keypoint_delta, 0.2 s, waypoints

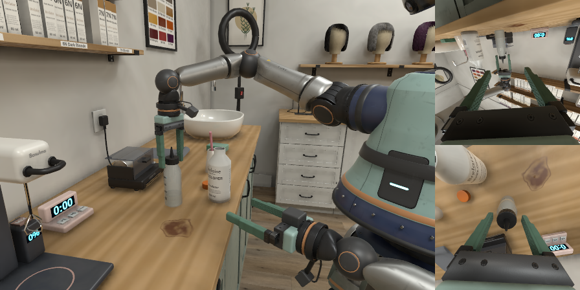R -135 268 780, 1 100 1, -58 1 -81, 64. L 62 301 546, -72 0 69, -69 0 -72, 76. Camera 411, 0 27 96, 100 -1 0

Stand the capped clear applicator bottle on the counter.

R500497500 L500500500
